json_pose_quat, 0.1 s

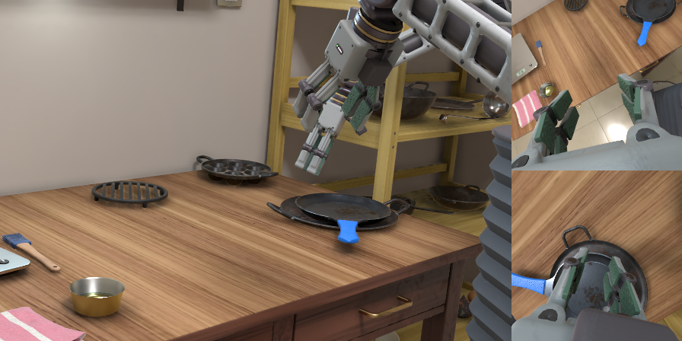R 358 -641 111, 38 9 -92, -42 -87 -26, 38. L 522 -26 328, 16 -52 -84, -96 -29 0, 75. Camera 881 1061 499, -22 -95 -23, -97 21 8
{"right": {"position": [0.358, -0.641, 0.111], "rotation": [0.090, -0.951, 0.236, -0.178], "gripper": 0.038}, "left": {"position": [0.522, -0.026, 0.328], "rotation": [0.169, 0.771, -0.570, 0.229], "gripper": 0.075}}

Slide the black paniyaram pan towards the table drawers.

{"right": {"position": [0.389, -0.680, 0.113], "rotation": [0.028, -0.980, 0.129, -0.146]}, "left": {"position": [0.522, -0.025, 0.328]}}
